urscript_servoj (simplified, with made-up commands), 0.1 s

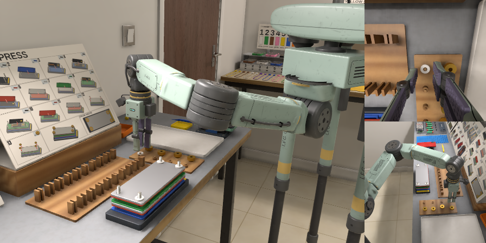R joints -9 102 83 106 77 93 -37, 564 -343 900, 0 -1 -100, -88 -48 0, 29. Torso joints 618. Base. Camera 1034 572 1306, -54 -78 -31, -83 56 3
servoj([-0.1533, 1.7832, 1.4499, 1.8417, 1.3373, 1.6232, -0.6418])
rq_move(194)
set_torso([0.618])
set_base([0.000, 0.000, 0.0000])

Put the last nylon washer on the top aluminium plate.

servoj([-0.1562, 1.7674, 1.4716, 1.8488, 1.3581, 1.6056, -0.6411])
set_base([0.000, 0.000, -0.0001])
